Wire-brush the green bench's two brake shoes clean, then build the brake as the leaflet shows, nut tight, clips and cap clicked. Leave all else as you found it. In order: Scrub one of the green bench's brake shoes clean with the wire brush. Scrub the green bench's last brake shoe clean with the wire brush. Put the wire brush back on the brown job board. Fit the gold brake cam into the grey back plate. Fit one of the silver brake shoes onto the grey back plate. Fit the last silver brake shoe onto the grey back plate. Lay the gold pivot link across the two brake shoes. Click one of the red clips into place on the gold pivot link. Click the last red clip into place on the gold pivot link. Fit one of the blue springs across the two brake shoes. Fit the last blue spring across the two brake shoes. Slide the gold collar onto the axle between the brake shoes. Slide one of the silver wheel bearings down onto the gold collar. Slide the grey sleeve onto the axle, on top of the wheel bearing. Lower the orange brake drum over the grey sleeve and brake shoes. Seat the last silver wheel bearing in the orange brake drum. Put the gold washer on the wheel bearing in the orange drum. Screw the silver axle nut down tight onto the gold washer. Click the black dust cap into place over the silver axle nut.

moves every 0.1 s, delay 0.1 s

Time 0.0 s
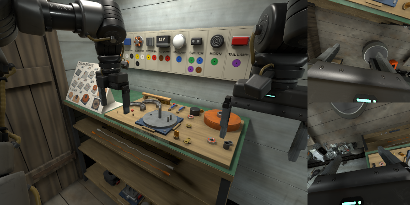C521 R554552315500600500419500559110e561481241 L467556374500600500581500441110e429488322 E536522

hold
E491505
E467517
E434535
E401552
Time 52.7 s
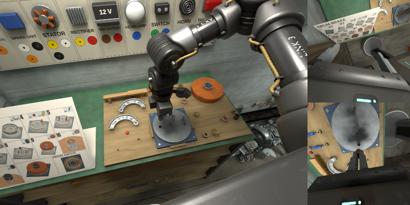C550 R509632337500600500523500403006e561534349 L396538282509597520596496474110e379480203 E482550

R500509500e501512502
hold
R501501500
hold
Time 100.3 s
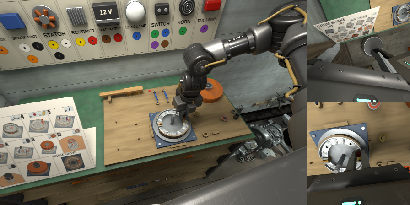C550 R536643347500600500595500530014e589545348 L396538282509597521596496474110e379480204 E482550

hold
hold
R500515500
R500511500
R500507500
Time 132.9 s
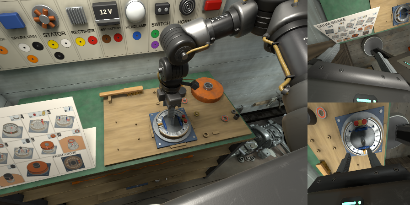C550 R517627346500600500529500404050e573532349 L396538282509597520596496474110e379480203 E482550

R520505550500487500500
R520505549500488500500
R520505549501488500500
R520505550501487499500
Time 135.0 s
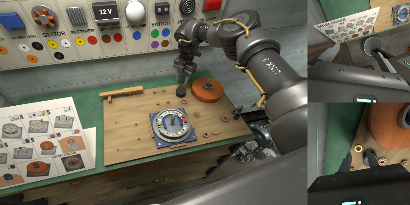C550 R541644406500600500574500433044e562552351 L396538282509597520596496474110e379480203 E482550

R499519500
R499521501e496519498
R500517501e498517499 Le500500500
R501510500501500501500e500510500
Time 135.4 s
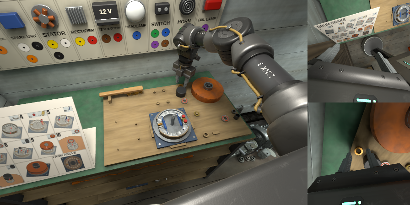C550 R541650406500600500574500433044e560557351 L396537282509597520596496474110e380480203 E482550

R500504500e500504500
R500505499500500500500e499504500
hold
hold
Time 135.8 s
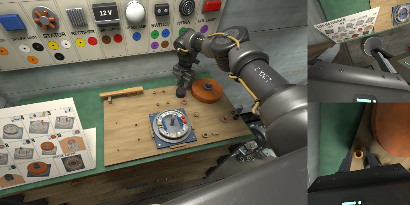C550 R541655406500600500574501433044e559562351 L396538282509597520596496474110e379480203 E482550

hold
hold
R501500500500500500460
R500500500500500500460
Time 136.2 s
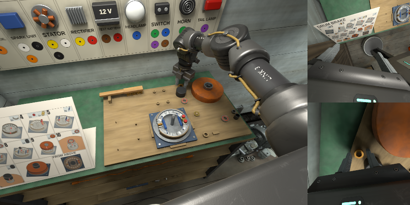C550 R541654406500600500574500433044e559561351 L396538282509597520596496474110e379480203 E482550

R500500500500500500460
R500500500500500500461
hold
hold
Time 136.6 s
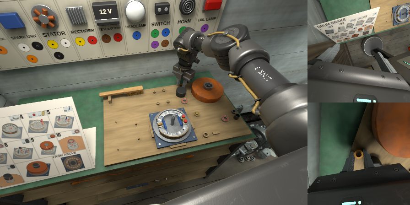C550 R541654406500600500574500433026e559561351 L396538282509597520596496474110e379480203 E482550

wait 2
R500487500
R499474498
R497466488
R494466476
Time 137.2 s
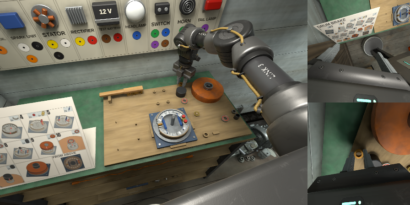C550 R541649406500600500574501433026e561557351 L396538282509597520596496474110e379480203 E482550

R490473463500501500500
R487481453499502500500
R485484449499502500500e527485495
R485485448499502500500e518480495
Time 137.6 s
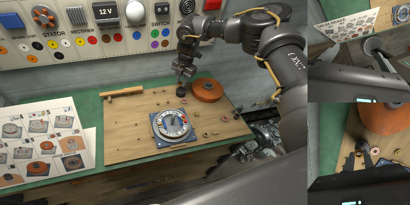C550 R537638392500600501573501432026e576547350 L396538282509597520596496474110e379480203 E482550

R485486447499502500500e514480495
R485486446499502500500e509485496
R485486447499502500500e501483497
R485486446499502500500e497480497
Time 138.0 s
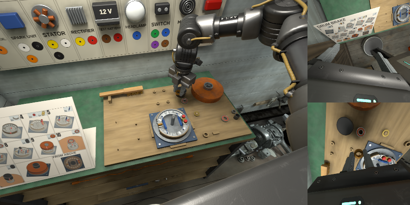C550 R531631370500600501571501430026e583539348 L396538282509597520596496474110e379480203 E482550

R485487447499502500500
R485487449498502500500
R487488458498502500500
R491492469499502500500
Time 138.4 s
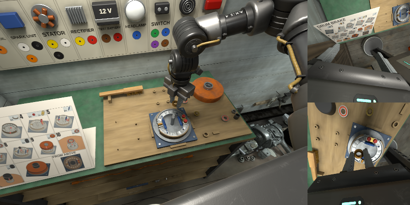C550 R524625348500600501569501428026e581532347 L396537282509597520596496474110e380480203 E482550

R495496481
R497498490
R499499496
hold
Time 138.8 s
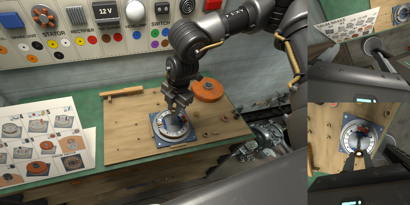C550 R522622339500600501568501426026e578531347 L396537282509597520596496474110e380480203 E482550

hold
hold
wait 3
R502508502
R504516503
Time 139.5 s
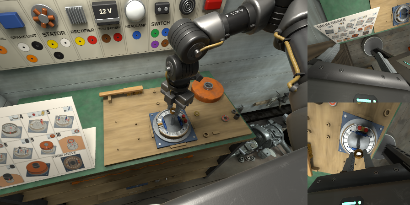C550 R522623339500600500568501426026e577531347 L396537282509597520596496474110e380480203 E482550

R504518503
R502516502499500499500
R501515501
R500514500500500500500e497507502
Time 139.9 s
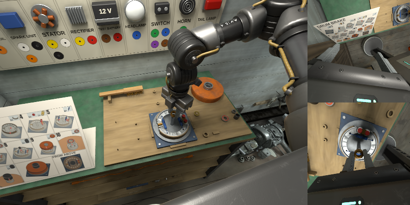C550 R523630340500600499568499426026e577536348 L396537282509597520596496474110e379480203 E482550

R500511499
R500508499
R500505500
R500503500
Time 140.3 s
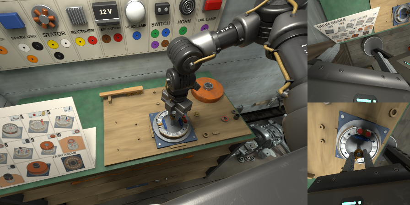C550 R523635340500600500568500426026e577539349 L396538282509597520596496474110e379480203 E482550

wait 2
R500500500
hold
R500501500
R500507500
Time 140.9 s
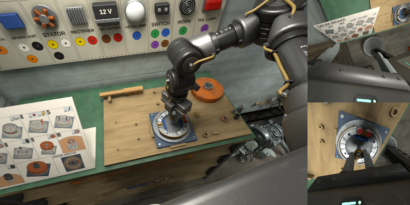C550 R523635340500600500568500426026e577540349 L396538282509597520596496474110e379480203 E482550

R500514500
R500521500
R500525500
R500522499
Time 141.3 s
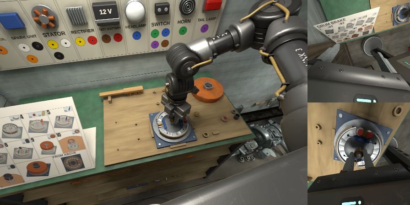C550 R523641340500600500568500426026e576544350 L396538282509597520596496474110e379480203 E482550

R500516500
R500509500
R500504500
hold
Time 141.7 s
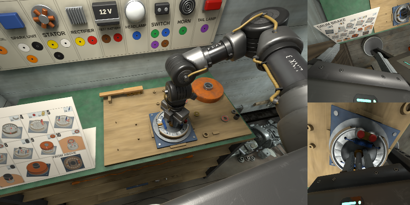C550 R523648340500600500568500426026e575550350 L396538282509597520596496474110e379480203 E482550

R500501500
hold
hold
R500500500
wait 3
R500500500500500500510
R500500500500500500508
hold
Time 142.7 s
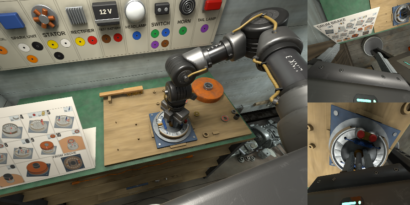C550 R523648340500600500568500426026e575550350 L396538282509597520596496474110e379480203 E482550

hold
hold
hold
R500489500
R500476500
